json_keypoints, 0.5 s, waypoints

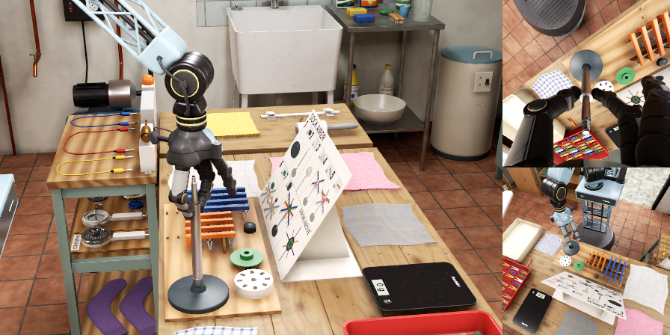R 575 -9 1037, -1 0 -100, 61 79 0, 16, tips 0 -21 175, 30 103 173, 0 18 177, -30 102 173. Camera 499 -1281 1714, 14 90 -42, 99 -15 0
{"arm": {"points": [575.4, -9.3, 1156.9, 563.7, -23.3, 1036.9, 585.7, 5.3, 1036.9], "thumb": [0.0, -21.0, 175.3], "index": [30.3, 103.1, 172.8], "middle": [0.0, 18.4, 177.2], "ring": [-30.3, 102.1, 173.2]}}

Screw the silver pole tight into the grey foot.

{"arm": {"points": [576.4, -10.3, 1157.9, 565.3, -9.9, 1037.9, 586.7, -10.5, 1037.9], "thumb": [0.0, -9.2, 170.6], "index": [30.3, 99.0, 175.1], "middle": [0.0, -0.8, 169.4], "ring": [-30.3, 99.0, 175.1]}}
